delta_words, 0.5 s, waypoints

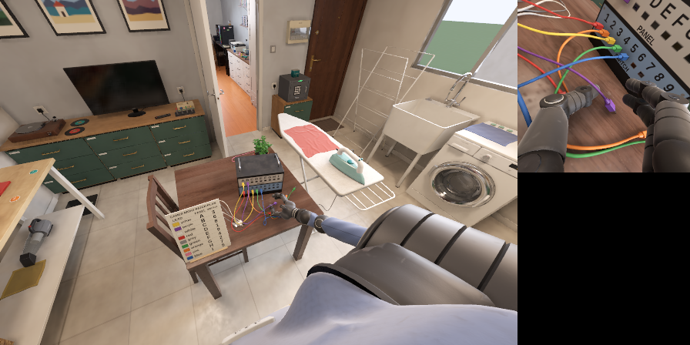R 85 948 705, -63 42 65, 47 -47 75, 42, tips 0 -18 177, 15 47 178, -15 46 178. Base. Camera 1737, 0 69 72, 100 0 0

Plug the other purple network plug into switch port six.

R right 17 up 19 near 17 close 1t500500500i500500500m500500500 B500500500
